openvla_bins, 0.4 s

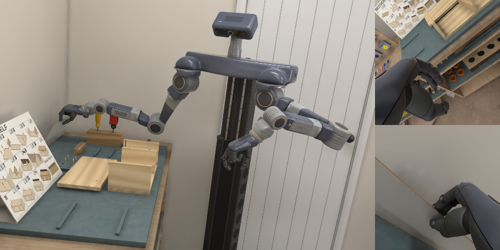R -663 -18 1922, -62 70 37, -78 -61 -14, 0, tips 14 39 124, 23 52 125, 5 52 125, -10 43 56, -22 42 51. L 182 158 1365, -10 96 25, 99 11 -3, 34, tips 15 -22 125, 24 -71 125, 6 -71 126, -10 -40 66, -22 -39 60. Base. Camera 678, 10 -96 -25

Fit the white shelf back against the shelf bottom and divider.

129 127 126 128 127 127 0 128 128 128 128 128 128 128 128 128 128 128 128 128 128 128 128 128 128 128 128 128 91 128 128 128 128 128 128 128 128 128 128 128 128 128 128 128 128 128 128
